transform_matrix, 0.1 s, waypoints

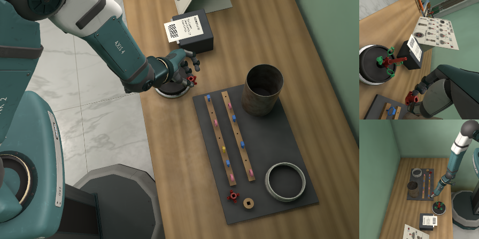R 483 247 138, 46 -21 -86, 41 91 0, 22, tips 15 27 125, 22 54 125, 4 74 125. Base. Camera 418 -187 945, 1 36 -93, 97 -22 -8
matrix: -0.787 0.415 0.456 0.483 0.358 0.910 -0.210 0.247 -0.502 -0.002 -0.865 0.138; gripper: 0.022; thumb: 0.015 0.027 0.125; index: 0.022 0.054 0.125; middle: 0.004 0.074 0.125
base: 0.000 0.000 0.000

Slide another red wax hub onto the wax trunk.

matrix: -0.817 0.243 0.523 0.448 0.200 0.970 -0.137 0.308 -0.540 -0.008 -0.841 0.154; gripper: 0.006; thumb: 0.015 0.030 0.124; index: 0.021 0.050 0.124
base: 0.000 0.000 0.001
